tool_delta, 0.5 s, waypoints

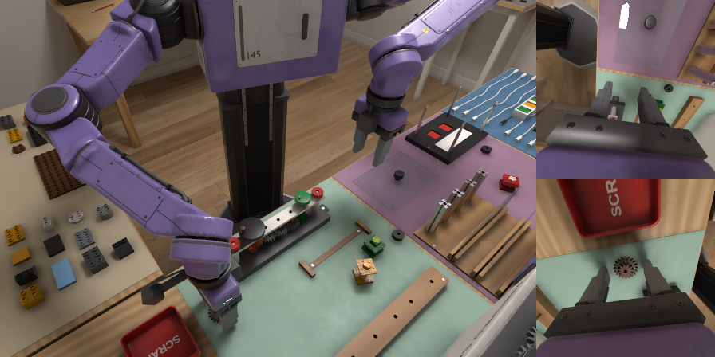R -90 581 255, 0 100 0, -61 0 79, 60. L 220 469 548, 0 100 0, 61 0 -79, 46. Base. Camera 1404, 0 71 71, 100 0 0

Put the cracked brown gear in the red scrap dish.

R500500507500500500460 L500500500500500500500 B500500500
